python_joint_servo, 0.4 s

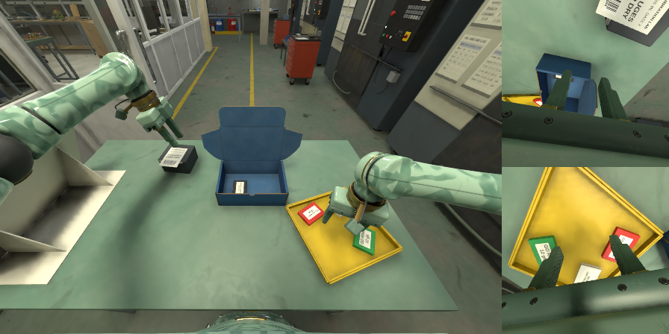R joints 80 63 -89 132 108 -102 126, 345 -247 108, 0 0 -100, 40 92 0, 67. L joints 90 37 -75 63 133 -110 -29, 594 248 212, 0 -32 -95, 100 -1 0, 40. Torso joints 362. Base. Head 0 46. Camera 138 0 549, 69 0 -72, 0 -100 0
right.servo_j([1.403, 1.100, -1.558, 2.309, 1.879, -1.788, 2.191])
right.gripper.move(0.067)
left.servo_j([1.571, 0.646, -1.303, 1.097, 2.320, -1.921, -0.511])
left.gripper.move(0.040)
torso.move(0.362)
base.move(0.000, 0.000, 0.000)
head.move(-0.001, 0.803)

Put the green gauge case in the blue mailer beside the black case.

right.servo_j([1.306, 1.365, -1.525, 2.222, 1.810, -1.645, 1.873])
head.move(0.001, 0.803)
